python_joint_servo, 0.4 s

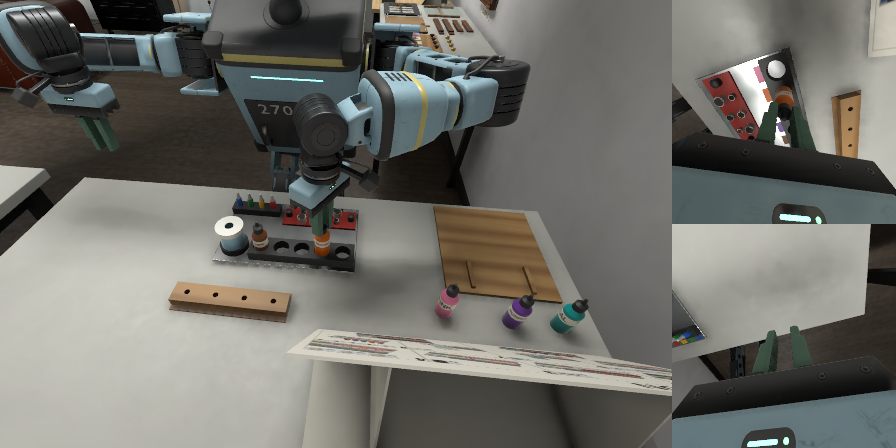R joints 128 76 -76 126 -74 107 -125, 373 -355 169, 1 0 -100, -5 -100 0, 19. L joints 132 31 -97 101 -80 88 -51, 500 123 104, 1 0 -100, 87 -50 1, 18. Torso joints 383. Base. Camera 925 183 543, -70 -5 -71, -10 100 2
right.servo_j([2.235, 1.335, -1.322, 2.205, -1.293, 1.866, -2.173])
right.gripper.move(0.019)
left.servo_j([2.296, 0.547, -1.686, 1.768, -1.390, 1.534, -0.888])
left.gripper.move(0.018)
torso.move(0.383)
base.move(0.000, 0.000, 0.000)

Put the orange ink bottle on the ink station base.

left.servo_j([2.276, 0.546, -1.704, 1.777, -1.412, 1.511, -0.880])
left.gripper.move(0.000)
